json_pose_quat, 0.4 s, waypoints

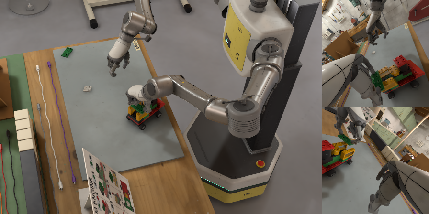R 618 -71 125, 3 1 -100, 81 58 3, 30, tips 14 19 123, 16 83 124, 6 47 80, -11 43 71. L 591 151 135, 0 0 -100, -56 83 0, 28, tips 15 -19 122, 17 -80 123, 7 -48 68, -11 -46 61. Base. Camera 900 1288 1518, -22 -61 -76, -96 29 4
{"right": {"position": [0.618, -0.071, 0.125], "rotation": [0.009, 0.456, 0.890, 0.011], "gripper": 0.030, "thumb": [0.014, 0.019, 0.123], "index": [0.016, 0.083, 0.124], "middle": [0.006, 0.047, 0.080], "ring": [-0.011, 0.043, 0.071]}, "left": {"position": [0.591, 0.151, 0.135], "rotation": [0.001, -0.295, 0.955, -0.001], "gripper": 0.028, "thumb": [0.015, -0.019, 0.122], "index": [0.017, -0.080, 0.123], "middle": [0.007, -0.048, 0.068], "ring": [-0.011, -0.046, 0.061]}, "base": [0.000, 0.000, 0.000]}

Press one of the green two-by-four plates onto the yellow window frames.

{"right": {"position": [0.682, -0.173, 0.100], "rotation": [0.005, 0.407, 0.914, 0.007], "gripper": 0.031, "thumb": [0.014, 0.018, 0.123], "middle": [0.006, 0.047, 0.081], "ring": [-0.011, 0.043, 0.070]}, "left": {"position": [0.574, 0.122, 0.126], "rotation": [-0.001, -0.272, 0.962, 0.000], "gripper": 0.013, "thumb": [0.015, -0.027, 0.121], "index": [0.018, -0.072, 0.121], "ring": [-0.011, -0.045, 0.061]}}
